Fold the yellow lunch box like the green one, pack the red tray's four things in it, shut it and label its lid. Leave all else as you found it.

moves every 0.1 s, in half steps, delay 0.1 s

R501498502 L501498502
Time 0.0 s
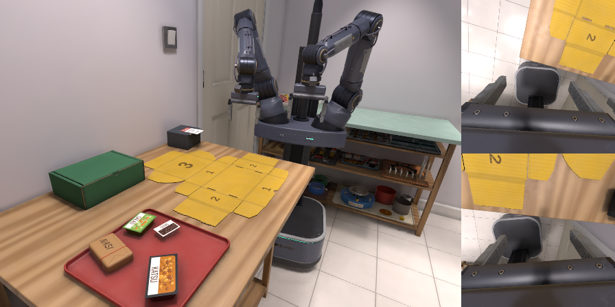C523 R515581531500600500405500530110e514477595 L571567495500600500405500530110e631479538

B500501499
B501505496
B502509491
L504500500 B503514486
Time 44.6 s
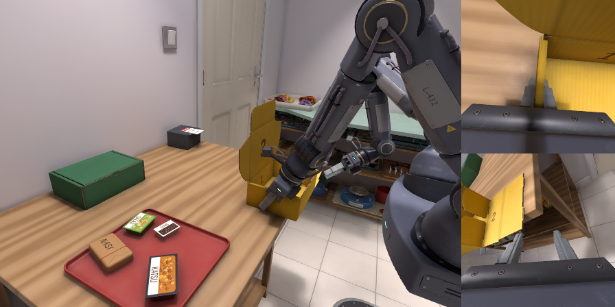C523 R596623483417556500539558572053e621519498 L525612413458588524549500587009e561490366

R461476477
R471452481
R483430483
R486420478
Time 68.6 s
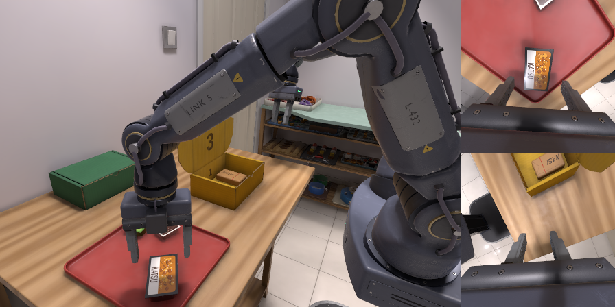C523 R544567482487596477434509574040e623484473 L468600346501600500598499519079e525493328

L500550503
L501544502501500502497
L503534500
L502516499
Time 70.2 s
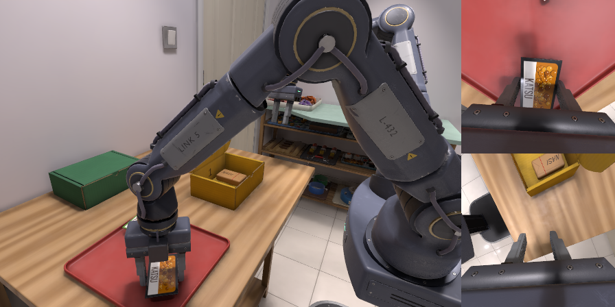C523 R544567482487596477434509574040e623484473 L468612346500600500598500519058e521498329

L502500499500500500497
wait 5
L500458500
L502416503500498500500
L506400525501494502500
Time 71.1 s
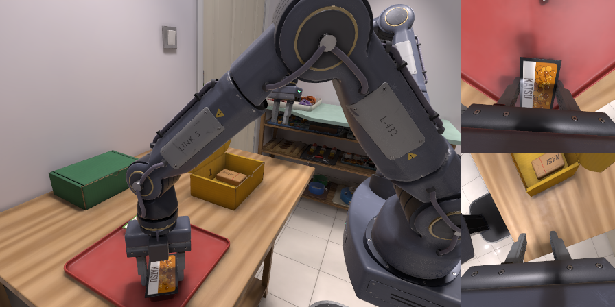C523 R544567482487596477434509574040e623484473 L468607346500600500598500520058e525494328

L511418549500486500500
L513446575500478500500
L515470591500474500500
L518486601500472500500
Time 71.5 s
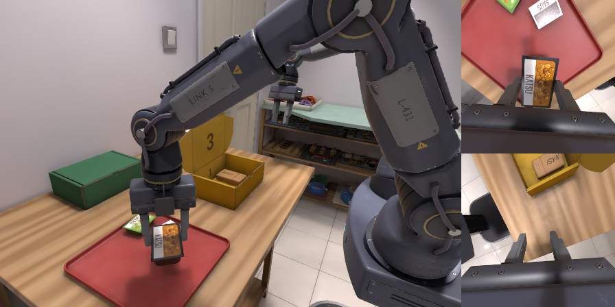C523 R544567482487596477434509574040e623484473 L470592358500600500595500531056e529489334

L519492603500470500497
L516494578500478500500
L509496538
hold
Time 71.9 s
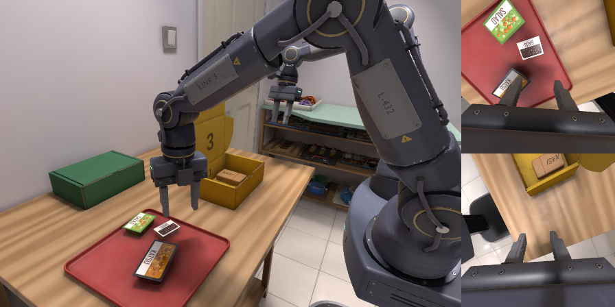C523 R544567482487596477434509574040e623484473 L473591377500600499588500547052e529489342

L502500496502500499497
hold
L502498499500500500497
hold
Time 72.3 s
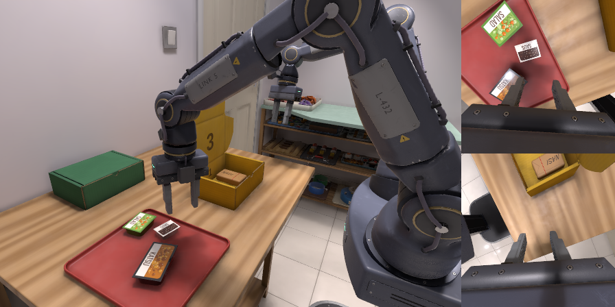C523 R544567482487596477434509574040e623484473 L473591376501600500588499547046e529489342

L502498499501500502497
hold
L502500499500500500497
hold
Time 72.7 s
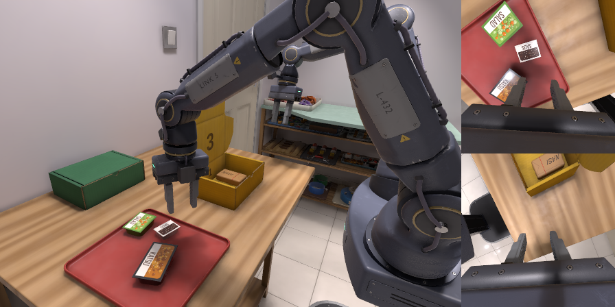C523 R544567482487596477434509574040e623484473 L473591376500600500588500547040e529489342

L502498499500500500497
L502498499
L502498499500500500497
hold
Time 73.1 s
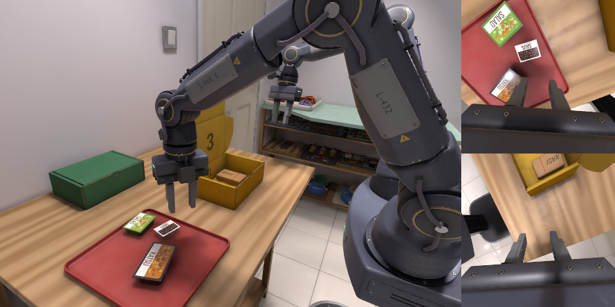C523 R544567482487596477434509574040e623484473 L473591376500600500588500547034e529489342

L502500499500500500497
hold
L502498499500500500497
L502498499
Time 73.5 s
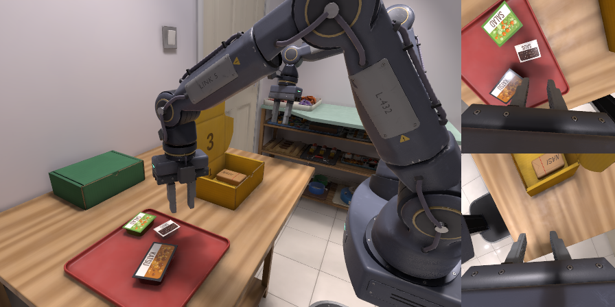C523 R544567482487596477434509574040e623484473 L473591376500600500588500547028e529489342

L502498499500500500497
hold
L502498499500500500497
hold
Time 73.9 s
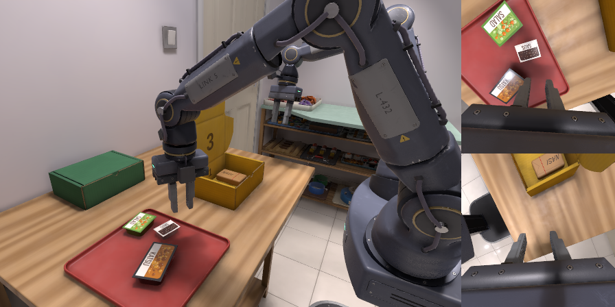C523 R544567482487596477434509574040e623484473 L473591376501600500588500547022e529489342

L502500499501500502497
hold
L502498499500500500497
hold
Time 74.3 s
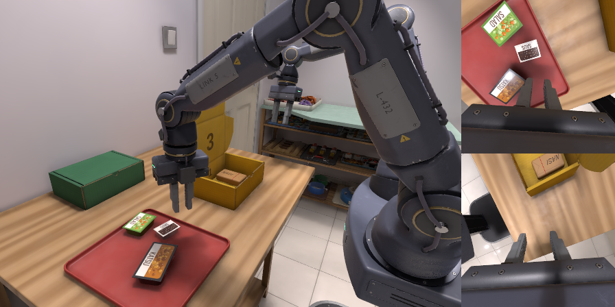C523 R544567482487596477434509574040e623484473 L473591376500600500588500547016e529489342

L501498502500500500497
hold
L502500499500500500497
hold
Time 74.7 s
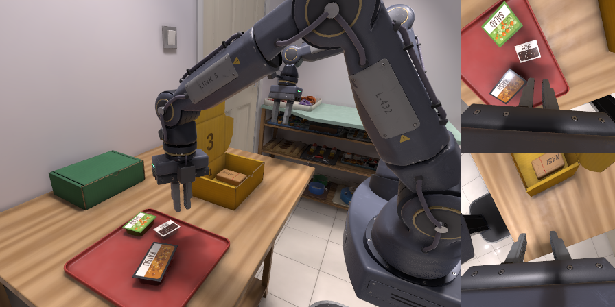C523 R544567482487596477434509574040e623484473 L473591377500600500588500547010e529489342

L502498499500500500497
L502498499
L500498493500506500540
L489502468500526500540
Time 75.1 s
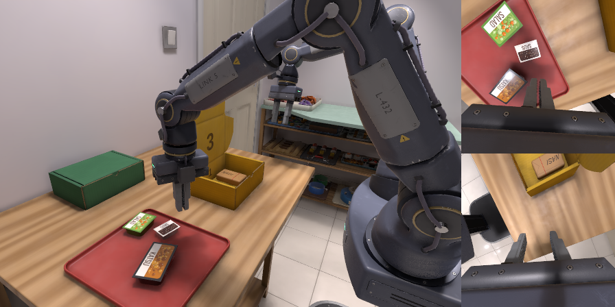C523 R544567482487596477434509574040e623484473 L473591376500600500588500547004e529489342

L476506443500548500540
L469508431500558500540
L469508428501560502540
L469508428501560502540
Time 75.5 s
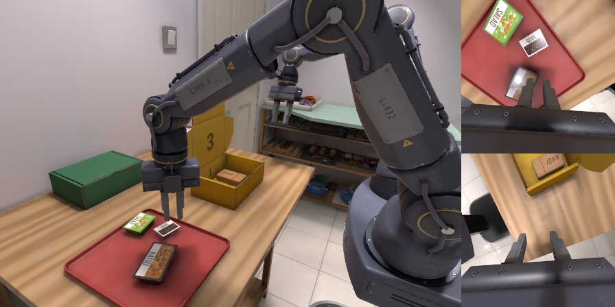C523 R544567482487596477434509574040e623484473 L468592365501600500599499515031e526492334

L474506437500554500540
L485502464500532500530
L496500488
L500498500498502501500
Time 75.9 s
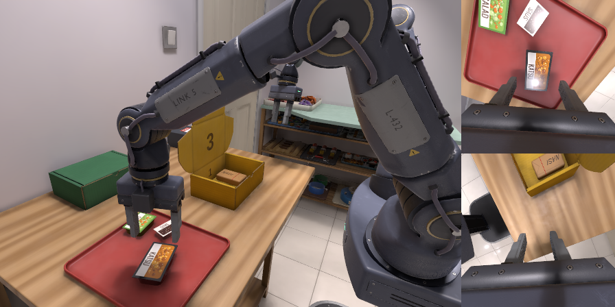C523 R544567482487596477434509574040e623484473 L463594355500600501599500484082e525494329

hold
hold
L503532500501498502497
L503564500
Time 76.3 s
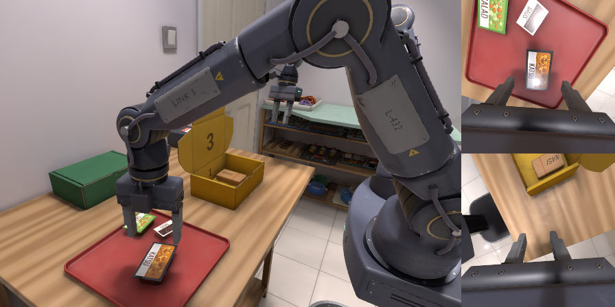C523 R544567482487596477434509574040e623484473 L463596355500600500599500484082e524494330

L503572498500498500500
L500556497500498500497
L502546499500498500497
L503542500
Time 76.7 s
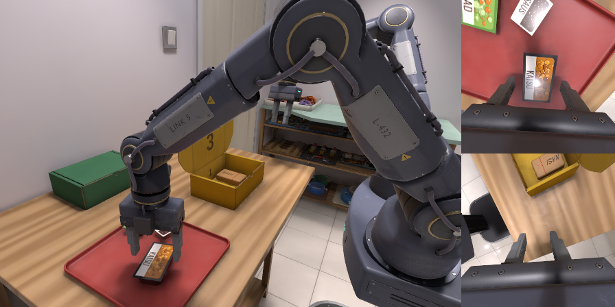C523 R544567482487596477434509574040e623484473 L463609355500600500599500486076e518500331

L503524500500500500497
hold
L502498499
L502498499501500502497
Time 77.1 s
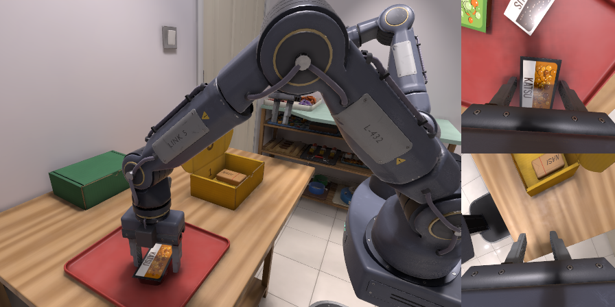C523 R544567482487596477434509574040e623484473 L463612355500600500599500486073e517502331

hold
L502498499500500500497
hold
L500498500500500500497
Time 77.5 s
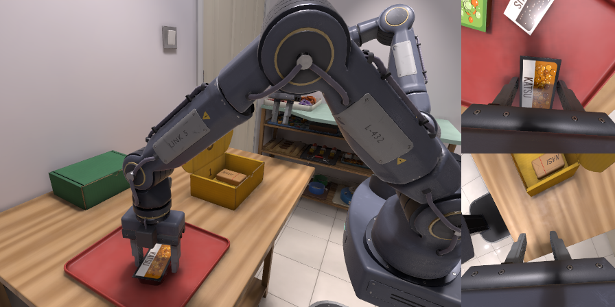C523 R544567482487596477434509574040e623484473 L463612355500600500599500486067e517502331

hold
L503498500500500500497
hold
L502498499500500500497
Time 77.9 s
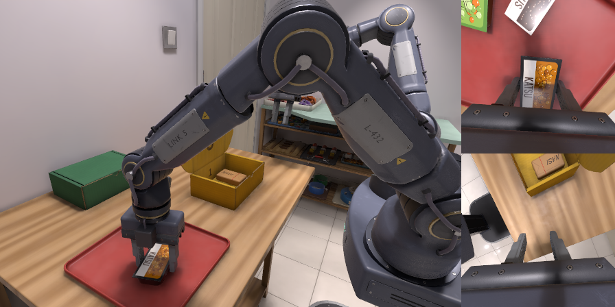C523 R544567482487596477434509574040e623484473 L463612355500600500599500486061e517502331

hold
L502498499500500500497
hold
L503498500500500500497
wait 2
L500454500
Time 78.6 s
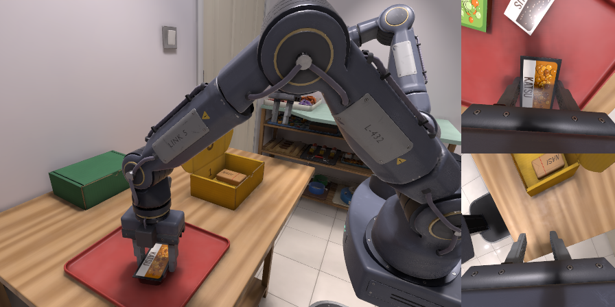C523 R544567482487596477434509574040e623484473 L463612355500600500599500486058e517502331

L504412505500498500500
L511398524501488502500
L524418549500476500500
L532446573500464500500
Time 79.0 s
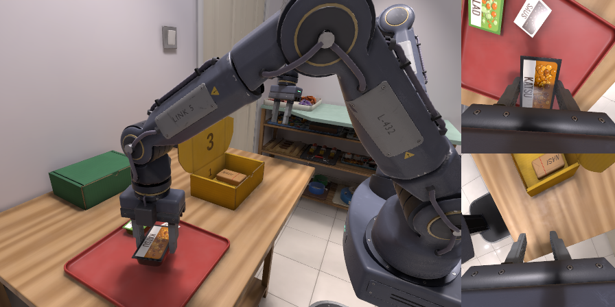C523 R544567482487596477434509574040e623484473 L464597358500600501600500492058e525493332

L540470590500454500500
L543484598500450500500
L543490598500450500500
L542492601500452500500
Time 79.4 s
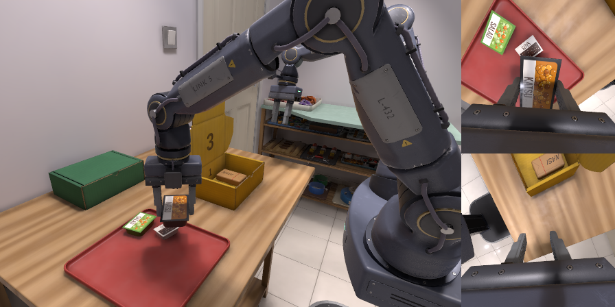C523 R544567482487596477434509574040e623484473 L472591377500600500597500524058e528490342

L541492599500454500500
L538492599500454500500
L538494599502456499500
L538496601502458499500
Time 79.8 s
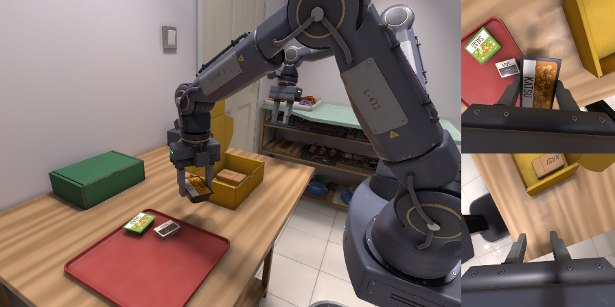C523 R544567482487596477434509574040e623484473 L480589398500600499583501555058e531490355

L538498601500460500500
L536500603500462500500
L533502602501464502500
L533502598501464502500
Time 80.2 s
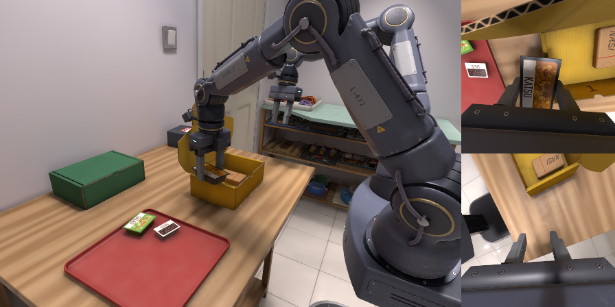C523 R544567482487596477434509574040e623484473 L488589420500600499565500576058e533493370

L533500595500466500500
L520498557502478499500
L508498521
L500498497
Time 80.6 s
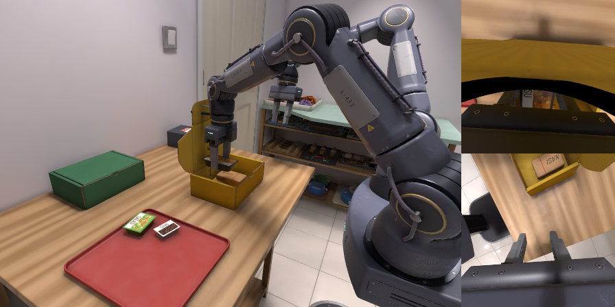C523 R544567482487596477434509574040e623484473 L493590436500600499548500588058e535497379

hold
hold
hold
hold
L499498496
